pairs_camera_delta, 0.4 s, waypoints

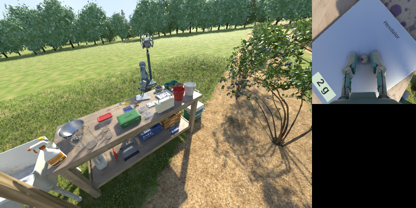R -224 -136 1655, -15 99 7, -87 -16 46, 24. Base. Camera 1751, -9 -81 -58

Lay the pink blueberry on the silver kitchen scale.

position x=-1 y=-18 z=-1 rotation rx=-0.1 ry=+0.0 rz=+0.0 grip=+5 | base forward=+0 left=+1 turn_left=+0.0
